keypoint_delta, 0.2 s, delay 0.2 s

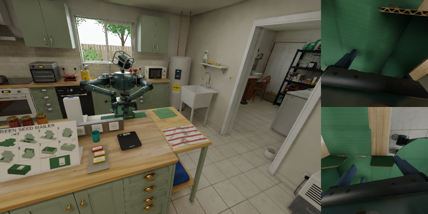R -482 730 1396, 5 100 -3, -55 5 83, 110. L -363 754 1331, -23 97 -8, 35 1 -94, 99. Base. Camera 770, 3 42 91, 100 -6 0

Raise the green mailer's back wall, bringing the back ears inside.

R500490501503492487504507486 L499511503504497491500502499 B500500500
